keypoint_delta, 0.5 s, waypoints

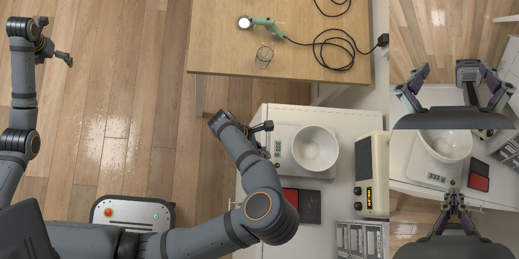R 215 1069 171, 63 74 -25, 7 -37 -93, 0. L -485 1100 493, 0 100 0, 100 0 -8, 106. Camera 1169, 0 97 23, 100 0 0

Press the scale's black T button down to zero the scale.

R506519499499502495498497487 L500500500500499500500500499
